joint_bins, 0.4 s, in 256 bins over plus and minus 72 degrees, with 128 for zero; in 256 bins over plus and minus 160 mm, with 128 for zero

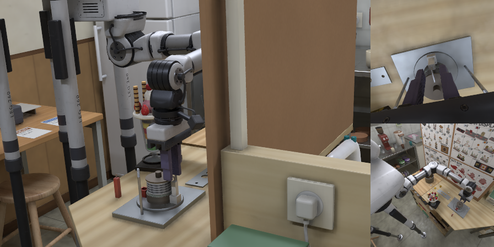R joints 8 96 93 91 85 87 90, 576 -445 91, 0 -1 -100, -14 -99 1, 26. Torso joints 664. Base. Camera 1065 -1463 551, -39 87 -29, 92 39 -6

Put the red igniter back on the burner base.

129 133 123 147 123 130 107 60 128 128 128 128
